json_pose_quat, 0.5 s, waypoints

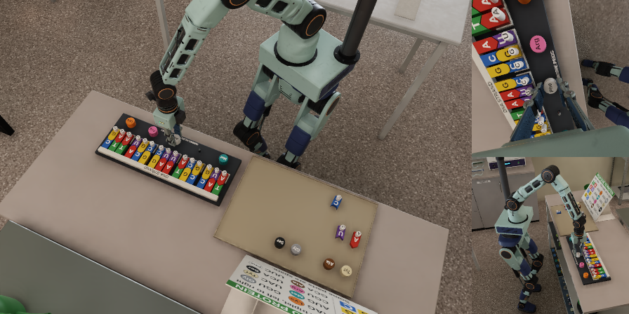R 493 -126 58, 0 0 -100, -94 -35 0, 31. Base. Camera 857 513 1188, -36 -33 -87, -71 71 2
{"arm": {"position": [0.493, -0.126, 0.058], "rotation": [0.002, 0.823, -0.569, 0.001], "gripper": 0.031}, "base": [0.000, 0.000, 0.000]}

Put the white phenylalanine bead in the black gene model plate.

{"arm": {"position": [0.492, -0.125, 0.049], "rotation": [0.002, 0.824, -0.567, -0.002], "gripper": 0.022}}
